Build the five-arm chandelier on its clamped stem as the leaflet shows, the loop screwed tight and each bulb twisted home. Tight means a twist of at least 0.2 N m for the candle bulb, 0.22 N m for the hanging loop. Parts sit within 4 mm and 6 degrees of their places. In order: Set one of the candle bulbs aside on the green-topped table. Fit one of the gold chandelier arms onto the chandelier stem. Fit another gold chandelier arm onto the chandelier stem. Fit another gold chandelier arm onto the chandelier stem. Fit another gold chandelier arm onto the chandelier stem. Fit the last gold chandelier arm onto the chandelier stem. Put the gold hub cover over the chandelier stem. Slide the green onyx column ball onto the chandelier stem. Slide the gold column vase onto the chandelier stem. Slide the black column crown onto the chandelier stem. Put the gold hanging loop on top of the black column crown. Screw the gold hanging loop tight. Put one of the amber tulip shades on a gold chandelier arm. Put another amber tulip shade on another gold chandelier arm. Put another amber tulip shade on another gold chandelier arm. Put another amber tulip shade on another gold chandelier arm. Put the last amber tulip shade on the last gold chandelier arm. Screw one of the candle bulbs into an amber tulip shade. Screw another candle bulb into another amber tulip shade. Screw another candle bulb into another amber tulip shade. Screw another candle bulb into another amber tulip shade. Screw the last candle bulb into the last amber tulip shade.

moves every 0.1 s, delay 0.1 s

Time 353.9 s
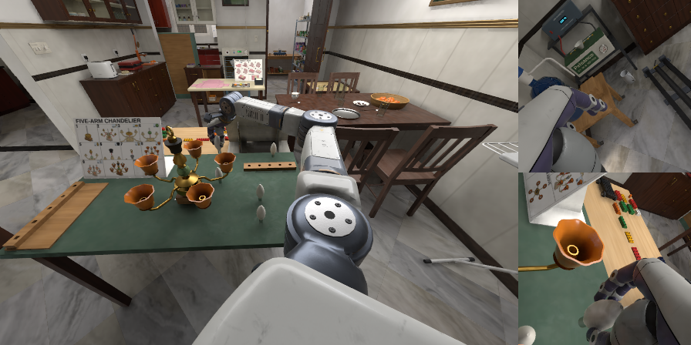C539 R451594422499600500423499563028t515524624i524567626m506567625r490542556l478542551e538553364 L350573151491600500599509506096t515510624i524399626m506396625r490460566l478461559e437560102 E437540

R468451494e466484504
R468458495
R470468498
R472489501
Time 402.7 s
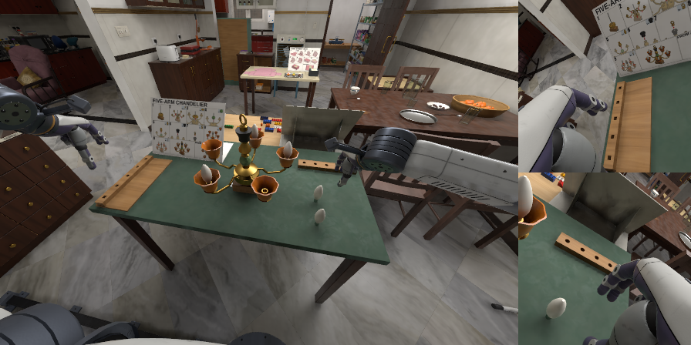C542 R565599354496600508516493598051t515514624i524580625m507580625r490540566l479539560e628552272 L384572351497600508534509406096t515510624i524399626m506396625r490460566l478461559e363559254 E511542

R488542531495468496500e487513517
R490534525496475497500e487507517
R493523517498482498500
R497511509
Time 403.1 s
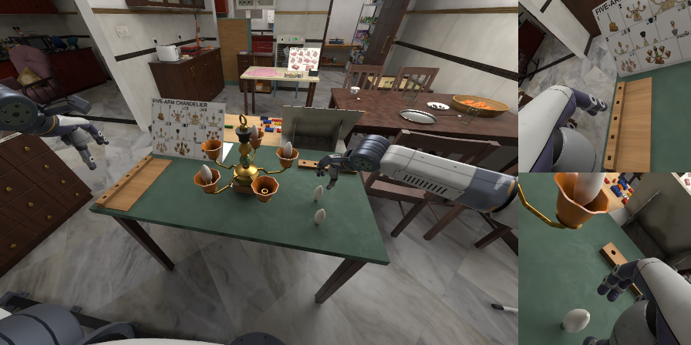C542 R561611363499600500481500598051t515514624i524580625m507580625r490540566l479539560e623555277 L383571351497600508534508406096t515510624i524399626m506396625r490460566l478461559e362558253 E511542

R499503503500497500500
hold
hold
R500506500e500499500 Le500494497
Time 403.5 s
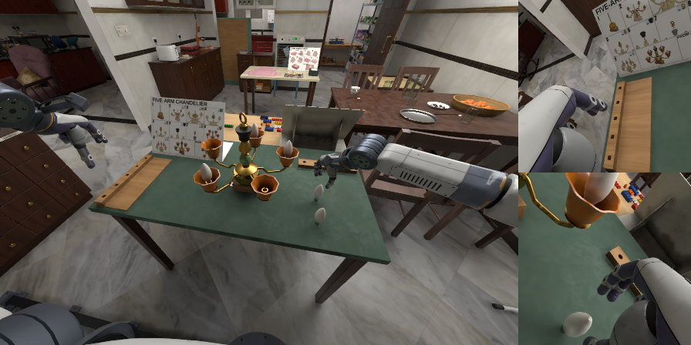C542 R561612365500600500476500597051t515514624i524580625m507580625r490540566l479539560e622556279 L383571351497600508534509406096t515510624i524399626m506396625r490460566l478461559e362558254 E511542

R500514500e500502499
R500523499e499508500
R500530498e498513501
R500529500
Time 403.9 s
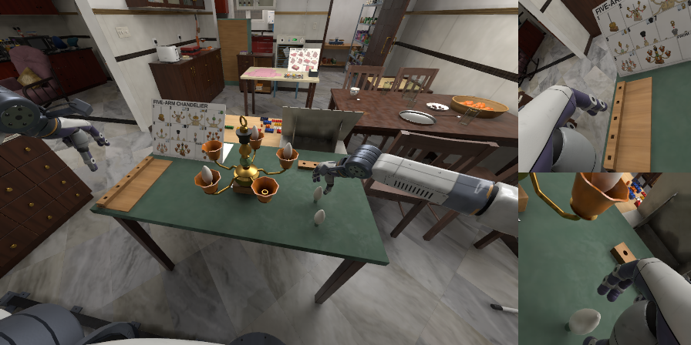C542 R561622364500600500476500597051t515514624i524580625m507580625r490540566l479539560e621559279 L384573351497600508534509406096t515510624i524399626m506396625r490460566l478461559e362559253 E511542

R500526501
R500520500
R500513499
R500506499
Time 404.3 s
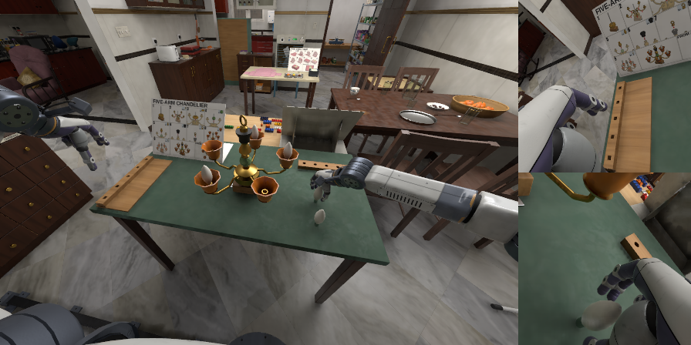C542 R561632364500600500476500597051t515514624i524580625m507580625r490540566l479539560e620565280 L384573351497600508534508406096t515510624i524399626m506396625r490460566l478461559e362559253 E511542

R500502500
hold
Rt500507500i500494500m500494500
Rt500513500i500488500m500488500
Ri500488500m500488500
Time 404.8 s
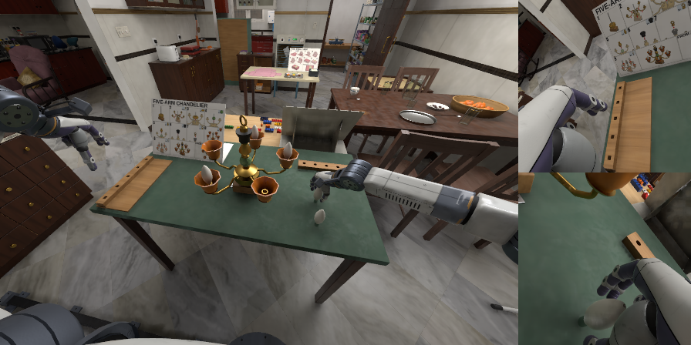C542 R561633364500600500476500597045t515517624i524577625m507577625r490540566l479539560e620565280 L384573351497600508534508406096t515510624i524399626m506396625r490460566l478461559e363559253 E511542

hold
Rt500502499i499499499m500499499l500500499
Rt501508498i499498499m500498498r500500497l500500497
Rt501513497i499496499m499495498l501500497
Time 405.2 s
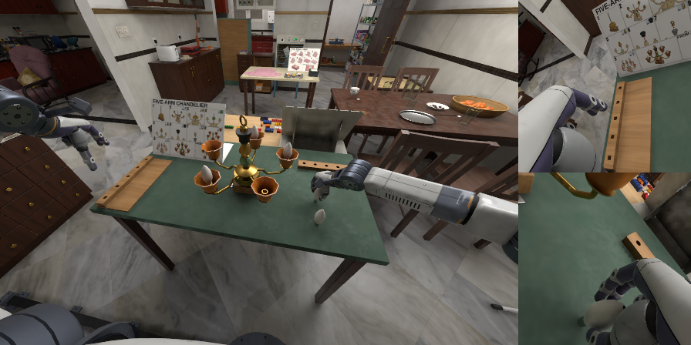C542 R561632364500600500476500597030t515525624i524569625m507570625r490540565l478539558e620565280 L384573351497600508534508406096t515510624i524399626m506396625r490460566l478461559e363559253 E511542

Rr500500497
Ri499493499m500493499r500500497l501501498
R500497500t500512497m500493498l501501498
R500494500m500493498r500500497l500500498
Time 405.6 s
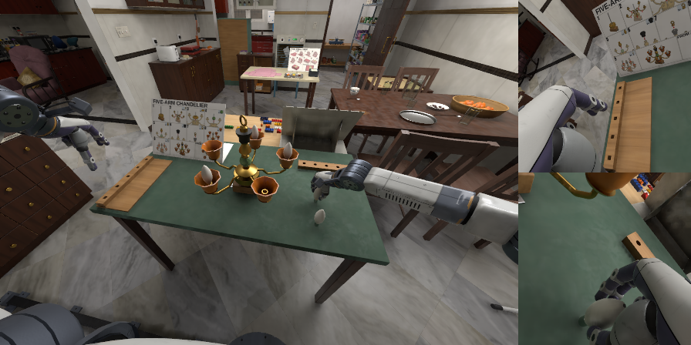C542 R561632364500600500476500597028t515526624i523569625m506569625r490540561l479540556e620565280 L384573351497600508534508406096t515510624i524399626m506396625r490460566l478461559e362559253 E511542

R500487500r500500497l500500498
R500481500
R500481500r500501498l500501498
R500486500
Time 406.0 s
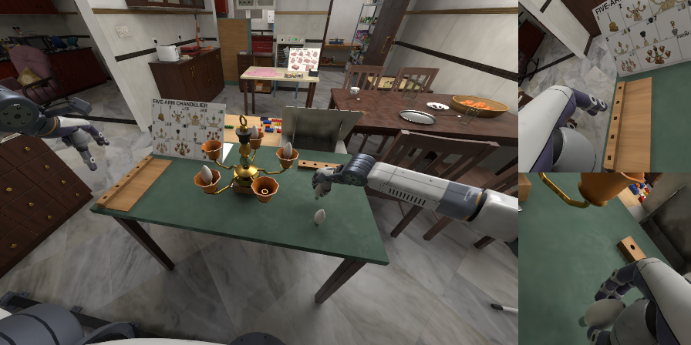C542 R561626364500600500476500597028t515526624i523569625m506569625r490540558l479540553e621562279 L384573351497600508534509406096t515510624i524399626m506396625r490460566l478461559e363559253 E511542

R500492500
Rr500501499l500501499
hold
hold
R493492498500495500500r499501499l500500499
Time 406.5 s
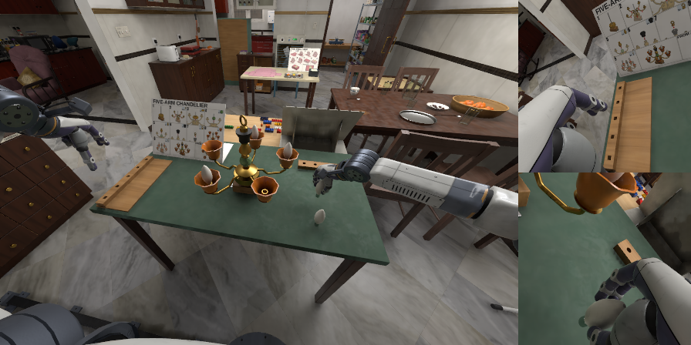C542 R561624364500600500476500597028t515526624i523569625m506569625r490541557l478542552e621561279 L384573351497600508534508406096t515510624i524399626m506396625r490460566l478461559e362559253 E511542

R484482495500489500500e498489504
R474468492501483500500e498483504
R466460489500479500500e495481507
R462455488500476500500
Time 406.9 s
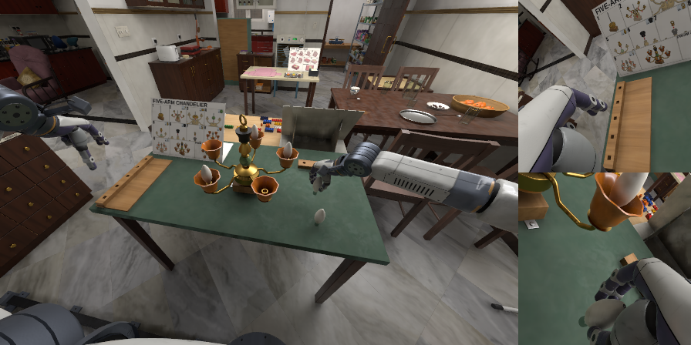C542 R553614362500600501459499591028t515526624i523569625m506569625r490542556l478542551e620555281 L384573351497600508534508406096t515510624i524399626m506396625r490460566l478461559e362559253 E511542

R462455487500475500500
R462454488500475500500
R462454488500475500500
R462455488500475500500
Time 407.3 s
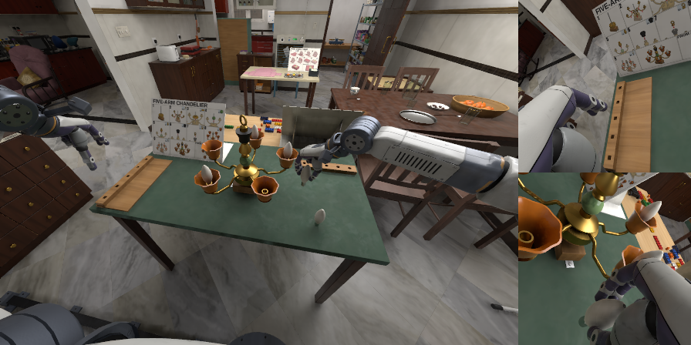C542 R537595356500600501429500571028t515526624i523569625m506569625r490542556l478542551e615549286 L383573351497600508534508406096t515510624i524399626m506396625r490460566l478461559e362559253 E511542

R462458488500475500500e478484517
R462471488500475500500
R462487488500476500500
R463510488499476500500
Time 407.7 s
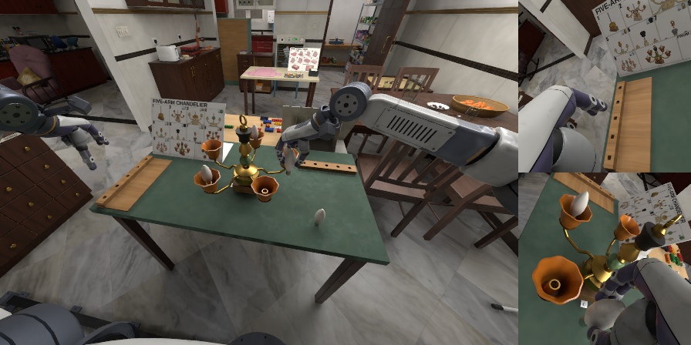C542 R521580351500600501409500540028t515526624i523569625m506569625r490542556l478542551e605545293 L384572351497600508534508406096t515510624i524399626m506396625r490460566l478461559e363559254 E511542

R465527489499476500500
R472531491500481501500
R481524494501487501500
R491513497
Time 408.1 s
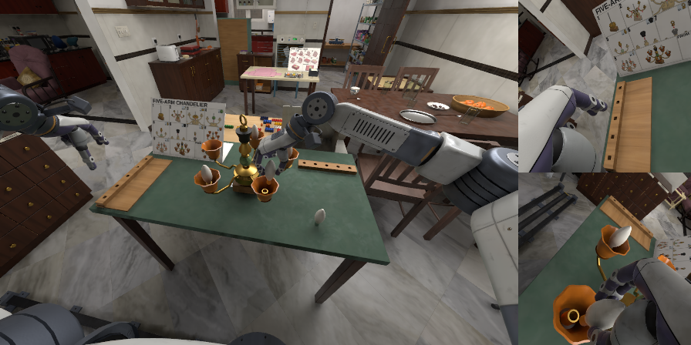C542 R507589346500600501401499511028t515526624i523569625m506569625r490542556l478542551e597553299 L384572351497600508534508406096t515510624i524399626m506396625r490460566l478461559e363559253 E511542

R497504499500498500500
hold
hold
R500502500500500499500
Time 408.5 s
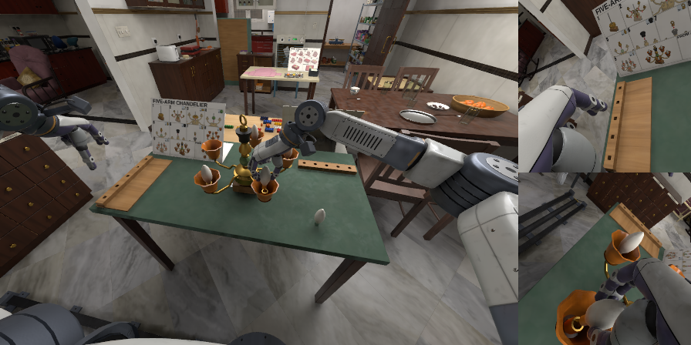C542 R506591346499600501400499507028t515526624i523569625m506569625r490542556l478542551e595554299 L384572351497600508534509406096t515510624i524399626m506396625r490460566l478461559e362559253 E511542

R500504499500500498500e499495501
R500507499499500497500
R500509499499500497500t499512497r500501500
R500509500
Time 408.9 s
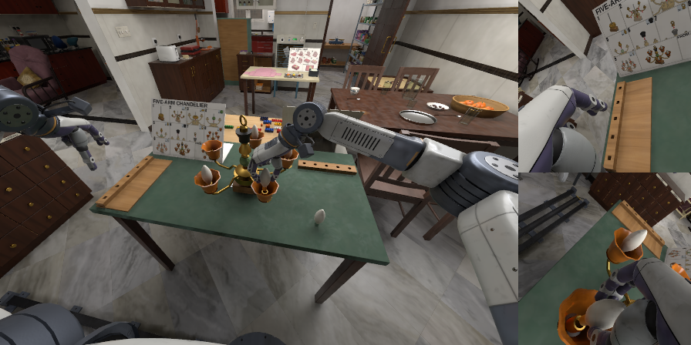C542 R506593346502600501400502507028t515526624i523569625m506569625r490542556l478542551e595553300 L384573351497600508534509406096t515510624i524399626m506396625r490460566l478461559e362559253 E511542

R500506500500500499500
R500505500
hold
R500501500
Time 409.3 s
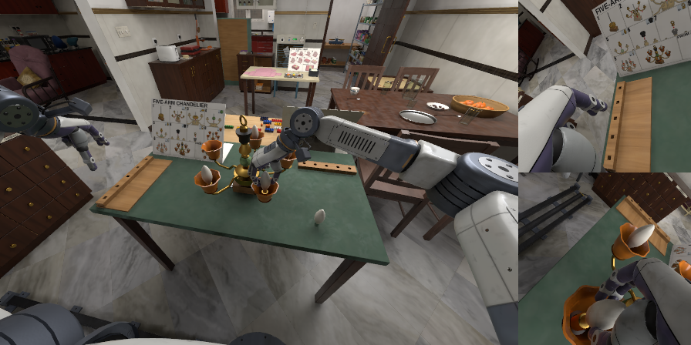C542 R506597346504600500400504507028t513526624i523568625m506569625r490543556l478542551e594554300 L383573351497600508534508406096t515510624i524399626m506396625r490460566l478461559e362559253 E511542

hold
hold
R500502500t503521494i499489497m500488496l501500501
R500503500t504533488i498483495m499483493
R500505500t505533487
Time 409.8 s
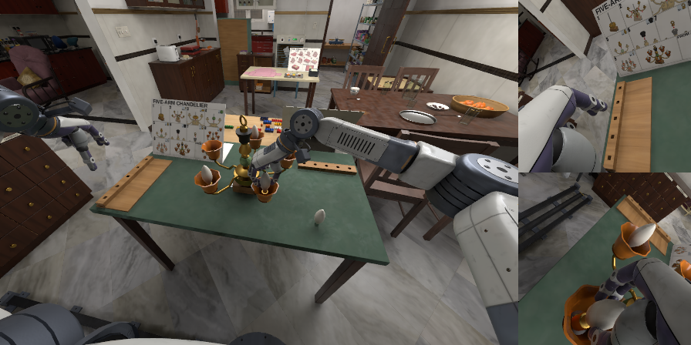C542 R506597346504600500400504507027t514526624i524568625m506569625r490543556l478542551e594554300 L384573351497600508534508406096t515510624i524399626m506396625r490460566l478461559e362559253 E511542

R500506500t505534487i498482495m500482493
R500506500i498482494m500482493
R500504500500501500500
R500503500500508500500
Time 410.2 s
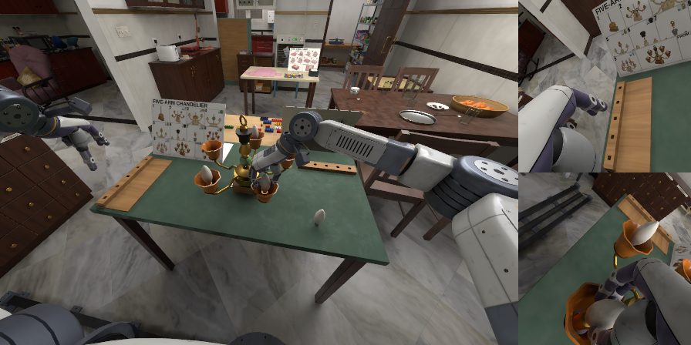C542 R506599346504600500400504507026t514526624i524567625m506568625r490543556l478542551e594556300 L384573351497600508534508406096t515510624i524399626m506396625r490460566l478461559e362559253 E511542

R500503500500517500500i497484495l500500499
R500503500500527500500
R500502500500534500500t504532487m500484494e509480495
R501502500500538500500
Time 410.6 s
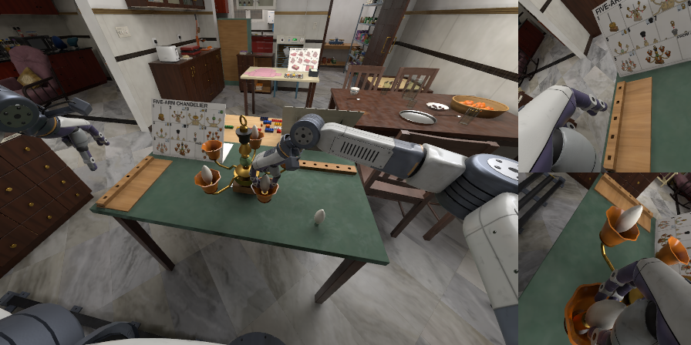C542 R506599346504600499409504541026t514526624i523567625m505568625r490543556l478542551e598551298 L383573351497600508534509406096t515510624i524399626m506396625r490460566l478461559e362559253 E511542

R500502501500539500500
R500502501499539500500
R500502500499540500500
R500502500500540500500
